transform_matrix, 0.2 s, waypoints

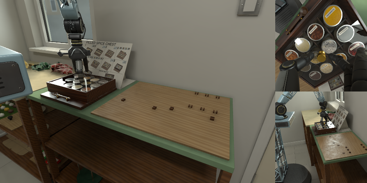R 537 356 96, -3 -4 -100, 54 84 -4, 45, tips 0 -35 175, 30 116 165, 0 34 177, -30 124 158. Base. Camera 94 -456 381, 69 60 -40, 66 -76 0
matrix: -0.841 0.540 -0.026 0.537 0.541 0.840 -0.035 0.356 0.003 -0.044 -0.999 0.096; gripper: 0.045; thumb: 0.000 -0.035 0.175; index: 0.030 0.116 0.165; middle: 0.000 0.034 0.177; ring: -0.030 0.124 0.158
base: 0.000 0.000 0.000

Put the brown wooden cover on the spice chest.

matrix: -0.841 0.540 -0.029 0.537 0.541 0.840 -0.038 0.356 0.004 -0.048 -0.999 0.099; gripper: 0.055; index: 0.030 0.120 0.161; middle: 0.000 0.044 0.179
